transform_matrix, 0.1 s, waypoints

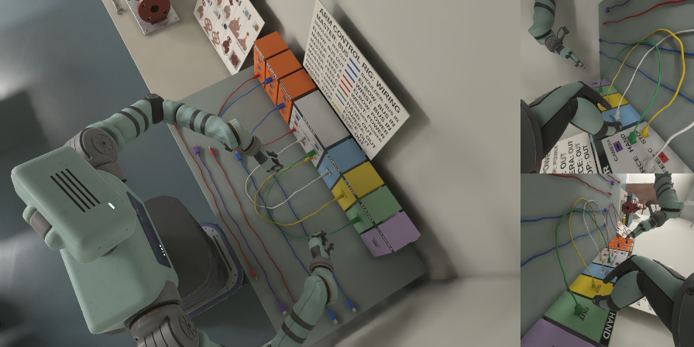R 507 -224 988, 73 4 -68, -4 100 1, 16, tips 12 19 104, 13 59 105, 5 37 62. L 505 76 988, 69 0 -73, 5 100 4, 16, tips 13 -19 104, 13 -59 106, 5 -36 62. Base. Camera 250 -245 2058, 16 28 -95, 87 -49 1
right matrix: -0.679 -0.039 0.733 0.507 -0.017 0.999 0.037 -0.224 -0.734 0.013 -0.679 0.988; gripper: 0.016; thumb: 0.012 0.019 0.104; index: 0.013 0.059 0.105; middle: 0.005 0.037 0.062
left matrix: -0.726 0.053 0.686 0.505 0.068 0.998 -0.004 0.076 -0.684 0.044 -0.728 0.988; gripper: 0.016; thumb: 0.013 -0.019 0.104; index: 0.013 -0.059 0.106; middle: 0.005 -0.036 0.062
base: 0.000 0.000 0.000

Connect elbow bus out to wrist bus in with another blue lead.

right matrix: -0.675 -0.039 0.737 0.502 -0.018 0.999 0.036 -0.223 -0.738 0.011 -0.675 0.991; thumb: 0.012 0.020 0.104; index: 0.013 0.060 0.106; middle: 0.005 0.036 0.062
left matrix: -0.723 0.052 0.689 0.500 0.067 0.998 -0.005 0.077 -0.688 0.042 -0.725 0.990
base: -0.010 0.002 -0.001
